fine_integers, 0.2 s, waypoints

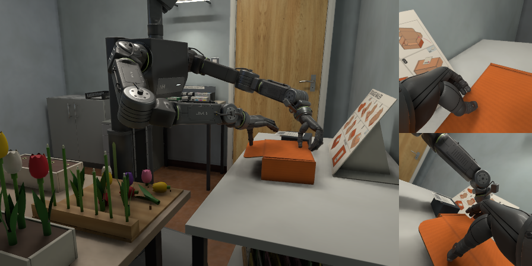R 521 0 161, 19 51 -84, 59 63 51, 81, tips 13 -10 103, 17 89 104, 3 89 105, -10 90 102, -24 88 86. L 681 15 137, -11 -42 -90, -97 25 0, 24, tips 16 -16 104, 17 -51 105, 3 -53 106, -11 -47 102, -24 -48 92. Base. Camera 819 -1019 413, -47 85 -23, 88 48 0
52111,20,16064,10312,28284,8839,8060,1295,-1028,10334,1749,8888,10430,329,8917,10532,-1039,8984,10244,-2375,8813,8560,68078,1504,13691,16892,-21805,3827,2351,1556,-1583,10387,1748,-5074,10485,307,-5314,10567,-1072,-4660,10233,-2359,-4774,9198,0,0,0

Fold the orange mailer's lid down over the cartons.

52795,167,15078,10292,28209,8890,7946,1221,-944,10385,1752,8881,10459,350,8947,10551,-1035,8982,10247,-2384,8823,8567,67046,1392,14564,16882,-21821,3813,2545,1262,-1281,10390,1746,-5086,10485,319,-5076,10492,-1042,-4624,10211,-2354,-4770,9199,-19,-29,1
